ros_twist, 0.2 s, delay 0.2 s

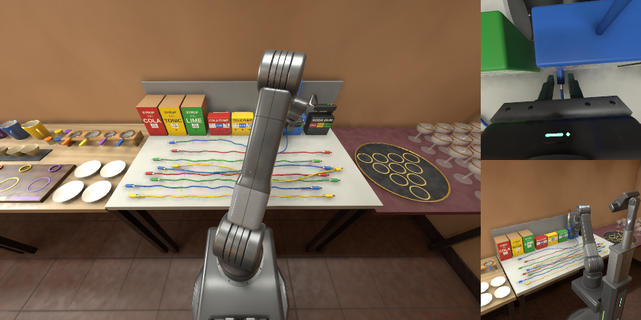R 681 -264 53, 43 0 -90, 2 -100 0, 27. Base. Head 0 46. Camera -87 -1 600, 70 0 -72, 0 -100 0

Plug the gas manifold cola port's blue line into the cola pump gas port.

twist: {linear: {x: -0.075, y: 0.022, z: 0.112}, angular: {x: 0.00, y: 0.01, z: 0.20}}
gripper: {position: 0.027}
cmd_vel: {linear: {x: 0.000, y: 0.000}, angular: {z: 0.00}}
head: {pan: 0.00, tilt: 0.00}
